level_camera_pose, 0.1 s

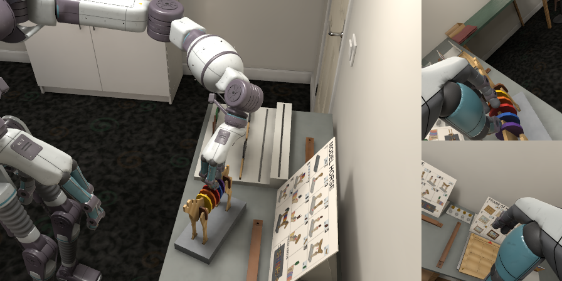R -279 619 551, 1 100 0, 95 0 -30, 119, tips 21 -14 152, 30 130 154, 6 130 155. L -4 952 946, -4 100 -4, 48 5 87, 15, tips 21 -40 153, 33 -76 154, 9 -76 155. Base. Camera 1152, -1 65 76, 100 2 0
R430655388501600500595500470119t500500500i500500500m500500500 L499738486496600496548505587015t500500500i500500500m500500500 B500500500

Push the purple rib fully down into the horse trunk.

L499738486496600496548505587016t500501500
